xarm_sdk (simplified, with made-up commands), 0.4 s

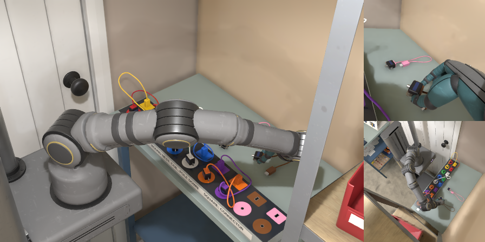R 502 -187 928, -25 41 -88, 86 51 -1, 12, tips 13 21 105, 13 55 105, 5 37 57. Base. Camera -251 -778 1838, 48 59 -65, 78 -62 1
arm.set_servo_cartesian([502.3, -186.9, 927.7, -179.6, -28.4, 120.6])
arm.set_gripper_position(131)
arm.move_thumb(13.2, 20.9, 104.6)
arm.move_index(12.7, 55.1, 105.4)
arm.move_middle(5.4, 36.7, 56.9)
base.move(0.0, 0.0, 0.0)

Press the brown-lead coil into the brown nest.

arm.set_servo_cartesian([504.4, -225.7, 974.5, -178.6, -9.6, 119.1])
arm.set_gripper_position(0)
arm.move_thumb(13.3, 25.1, 103.7)
arm.move_index(13.2, 51.0, 104.4)
arm.move_middle(5.3, 36.7, 56.8)
base.move(0.0, -0.2, 0.0)
